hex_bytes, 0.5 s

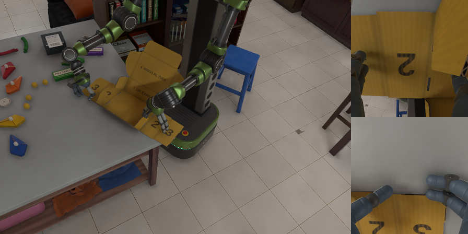R -378 1130 1018, 0 98 -19, -83 11 54, 46, tips 0 -32 130, 12 31 131, -12 31 131. L -4 1111 870, 0 100 -1, -78 1 63, 126, tips 0 75 146, 12 -74 147, -12 -74 147. Base. Camera 1886, 7 77 63, 100 -9 0

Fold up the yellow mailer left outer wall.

74586A7E37EE79A877A25800800800800800800800800800800800800800800800000800800800800800800800800800800800800
